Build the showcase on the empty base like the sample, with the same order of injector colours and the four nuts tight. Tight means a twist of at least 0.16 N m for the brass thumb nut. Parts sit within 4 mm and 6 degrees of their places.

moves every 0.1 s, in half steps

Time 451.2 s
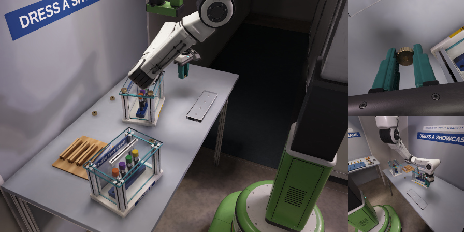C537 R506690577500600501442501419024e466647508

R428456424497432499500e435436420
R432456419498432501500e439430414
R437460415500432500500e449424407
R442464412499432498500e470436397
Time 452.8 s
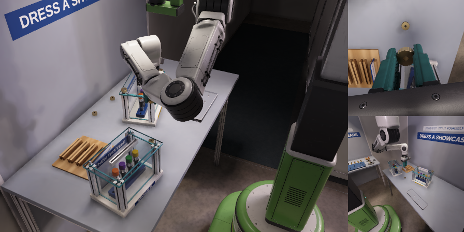C537 R474672494500600500599500484024e502615419

R505490386500436500500e646476459
R510490387500438500500e648488480
R513492389498438501500e641490492
R517492388497440499500e626482499
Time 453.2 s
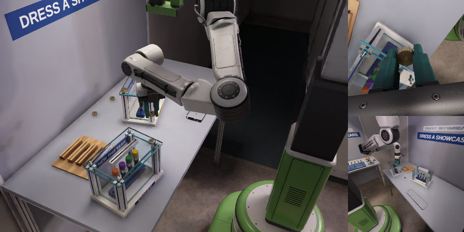C537 R476671470500600500595500531024e533611413

R521496390499442498500e613480508
R522502394500444500500e603484515
R519518415500456500500
R512536450498474501500
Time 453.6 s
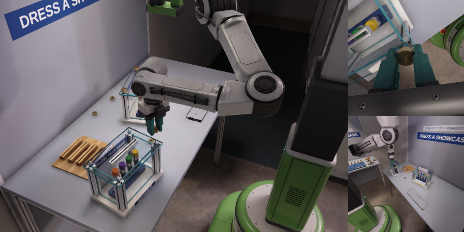C537 R480673450500600501578500562024e554609415

R506538480
R502520495500498500500
hold
R500500500500500500500
hold
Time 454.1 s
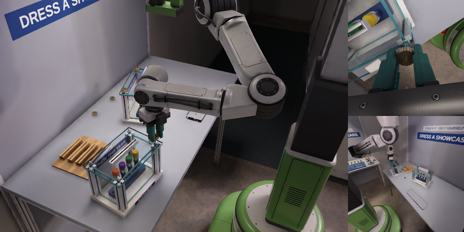C537 R481677448500600500577500564024e557611417

R501502502
R499506503
R499508503
R501508502
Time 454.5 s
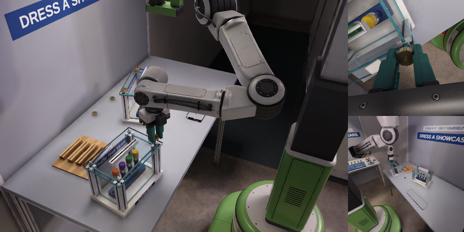C537 R480678449500600500577500564024e557612417

R500508500
R500508500
R500508500
R500508500
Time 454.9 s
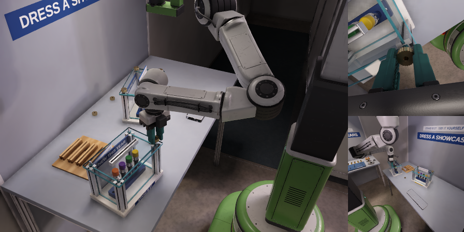C537 R481680449500600500577500564024e557613418

R500508500
R500510500
hold
hold
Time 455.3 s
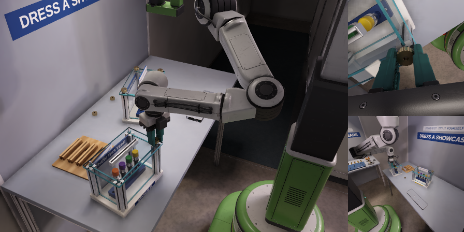C537 R480682449500600500577500564024e557613418

hold
R500500500500550500500
R500500500500600500500e475442472
R501500502500620500500
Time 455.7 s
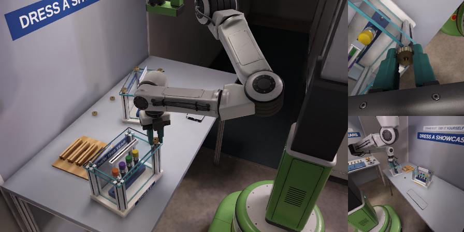C537 R480682448500600500597500523024e555608415

R501500502500620500500
R501500502500622500500e464436475
R501500502500622500500
R501500502500622500500
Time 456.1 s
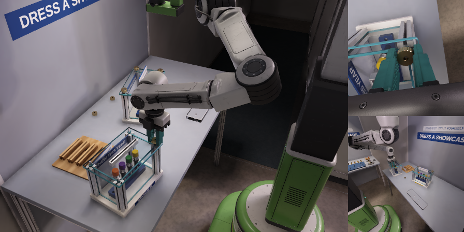C537 R480682448500600500579500439024e548594410

R503500501498622501500e462440485
R503500501498622501500
R503500501500622500500
R503500501499622498500
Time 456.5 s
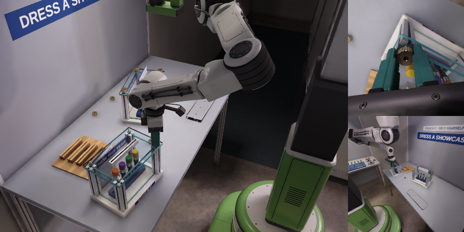C537 R480682449500600500501500400024e539582407

R503500501499622498500e455446495
R503500501500622500500
R502500499500622500500
R502500499498622501500e451452504
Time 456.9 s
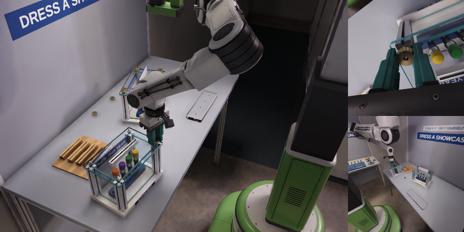C537 R480682449500600501423500437024e530572407

R502500499498622501500
R502500499498622501500
R502500499498622501500
R502500499498622501500
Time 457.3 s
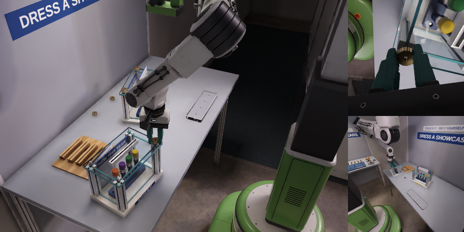C537 R480682449500600501402500521024e519562409

R502500499498622501500
R502500499498622501500
R500500500498622501500
R500500500500622500500e451474519
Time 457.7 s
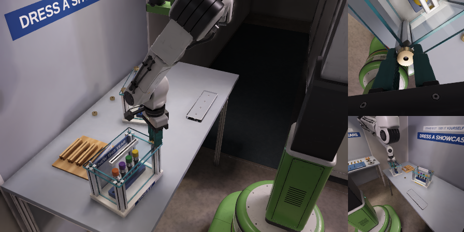C537 R480682449500600500456500590024e508554412

R500500500500622500500e476488509
R500500500498622501500e495498503
R500500500500612500500e500502500
R500500500500572500500
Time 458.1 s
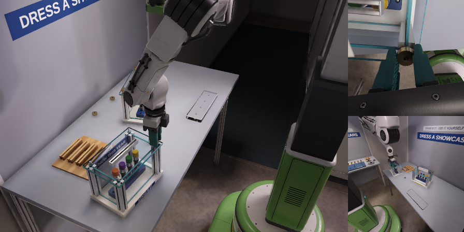C537 R480682449500600500536500593024e505552414

hold
hold
R500500500500500500500
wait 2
R500500500500500500510
R500500500500500500508
hold
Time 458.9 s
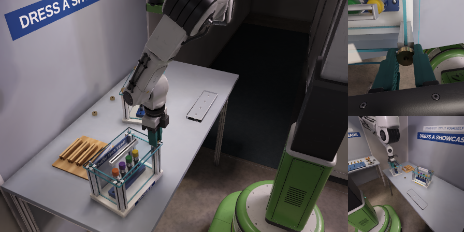C537 R480682448500600500541500591026e504552414

hold
R501500502500492500500e516510492
R501500502500450500500e544526481
R500500500500406500500
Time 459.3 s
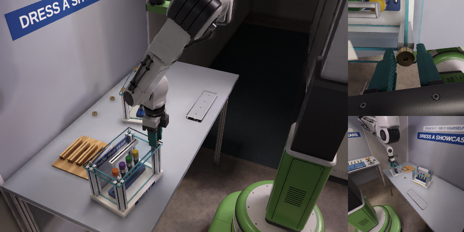C537 R480682449500600500527500596032e508554412

R500500500500384500500
R500500500500378500500
R502500499500378500500
R500500500500378500500
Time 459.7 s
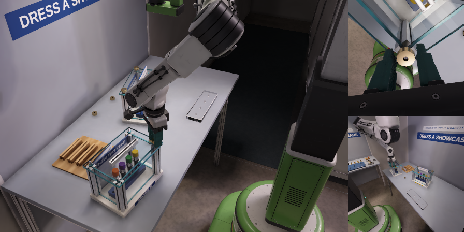C537 R481682449500600500443500582032e520563408

R500500500500378500500
R500498500500378500500
R500498500500378500500
R500500500500378500500
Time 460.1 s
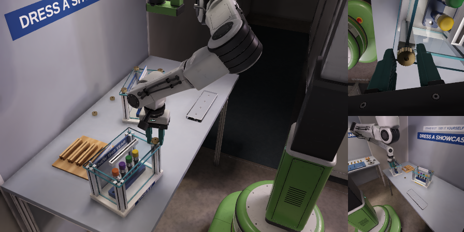C537 R480682449500600500400500507032e531572407

R500500500499380498500
R500500500499380498500
R500500500500378500500
R502500499500378500500
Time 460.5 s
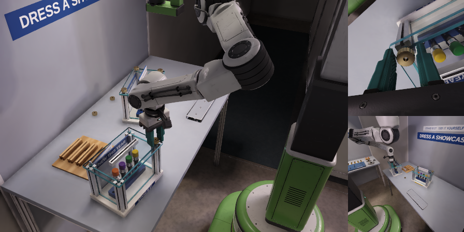C537 R480682449500600500432500426032e540583407

R501500502500378500500
R500500500500378500500
R500500500500378500500
R500500500500378500500
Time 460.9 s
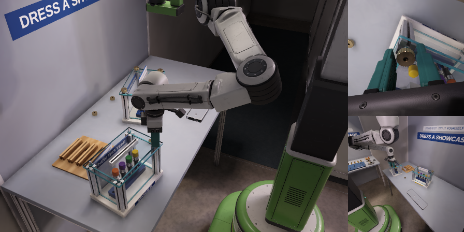C537 R481682448500600500516500401032e549596411

R500500500500380500500
R500500500500378500500e527558525
R500500500500378500500
R501500502500378500500
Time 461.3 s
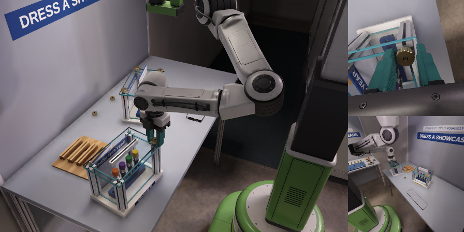C537 R480682448500600500587500451032e556609416

R501500502500378500500
R500500500500380500500
R500500500500380500500e514566542
R500500500500386500500
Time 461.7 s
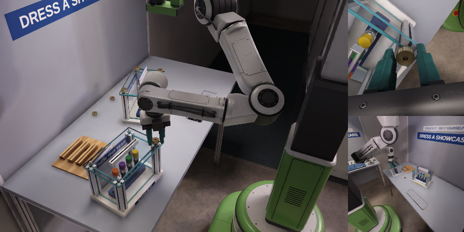C537 R481682448500600500593500537032e560624425

R500500500500428500500
R500500500500474500500
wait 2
R500500500500500500468
hold
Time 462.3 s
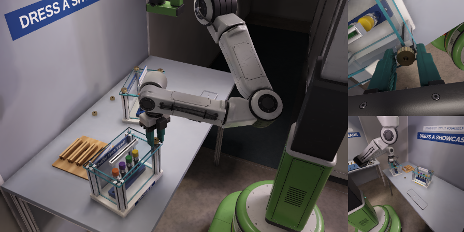C537 R480682448500600500577500564032e561629429

hold
hold
hold
hold
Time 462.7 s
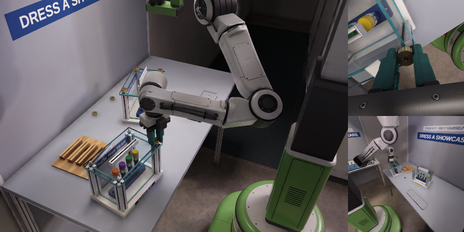C537 R480682448500600500576500564024e561629429

R501498502500508500500
R501498502500550500500
R501498502500594500500
R501498502500616500500e483428451
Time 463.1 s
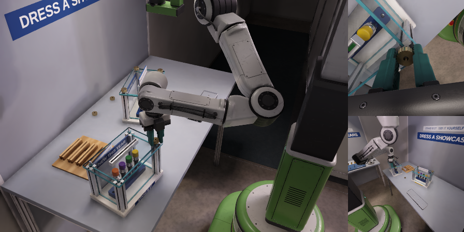C537 R480682448500600500594500535024e560624425

R501498502499620498500
R501498502497620499500
R501498502500620500500
R501498502500622500500
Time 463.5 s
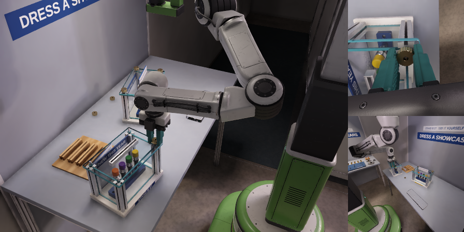C537 R480682448500600500587500450024e555609416

R503498501500622500500e468430471
R503498501500620500500
R503498501500620500500
R503498501499620498500
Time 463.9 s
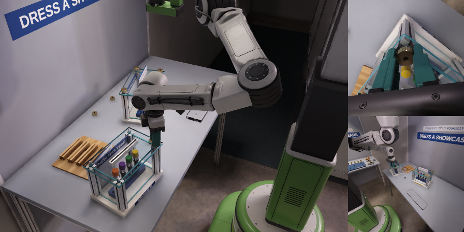C537 R480682449499600500516500401024e549596410

R503498501499620498500
R503498501500620500500
R502498499498620501500e457440489
R502498499498620501500
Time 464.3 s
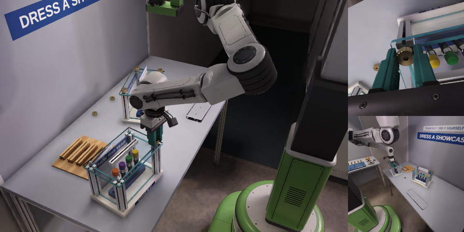C537 R480682449499600501434500425024e540584408

R502498499497620499500
R502498499497620499500
R502498499498620501500
R502498499500620500500
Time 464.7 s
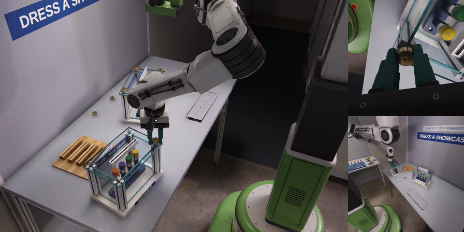C537 R480682449500600500400500504024e531573407

R502498499498620501500
R502498499498620501500
R500498500500620500500
R500498500500620500500
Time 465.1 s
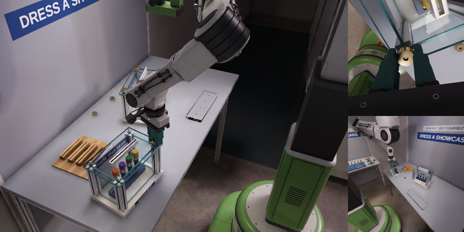C537 R481682449500600500439500580024e520564408

R500498500500620500500
R500498500500620500500
R500498500500612500500
R500498500500570500500
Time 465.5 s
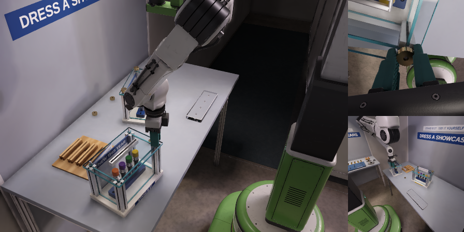C537 R481682449500600500521500598024e509556412

R500498500500526500500
hold
hold
R500498500500500500510
R500498500500500500508
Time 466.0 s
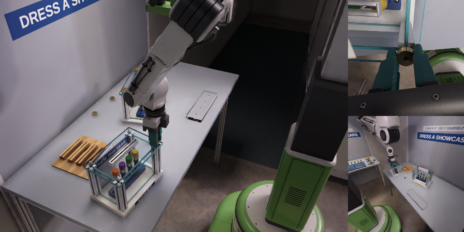C537 R481682448500600500532500595024e508555412

hold
hold
R501500502500492500500
R500500500500450500500e533520486
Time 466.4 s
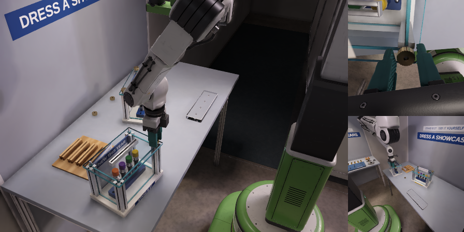C537 R480682449500600500530500595032e508555412

R500500500500406500500
R500500500498384501500
R500500500498378501500
R500498500500378500500
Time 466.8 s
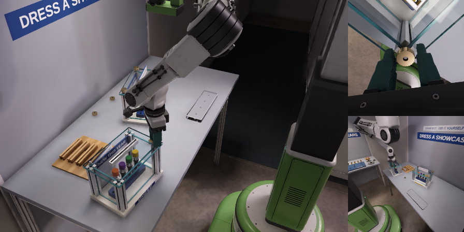C537 R480682449500600500455500589032e519563408

R502500499500378500500
R500500500500378500500
R500500500500378500500
R500500500500378500500
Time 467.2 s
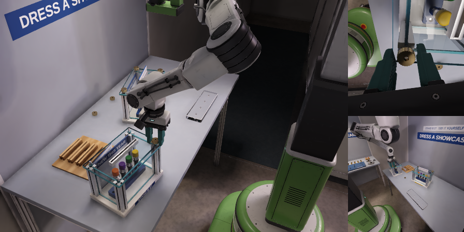C537 R480682449500600500402500520032e530572407

R500500500500378500500
R501500502500378500500
R500500500500380500500
R500500500500380500500
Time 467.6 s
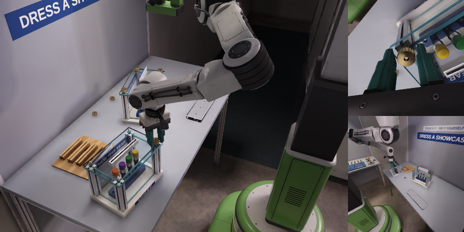C537 R480682449500600500423500436032e540583407

R500500500500378500500
R500500500500378500500
R500500500500378500500
R500500500499378498500
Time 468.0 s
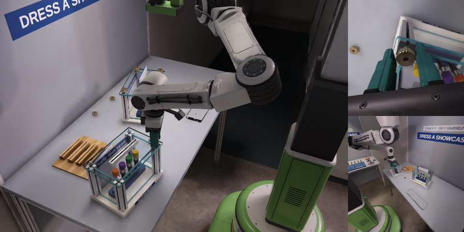C537 R480682449500600500502500400032e549596411

R500500500500378500500
R500500500500378500500e529558524
R501498502500378500500
R501498502500380500500
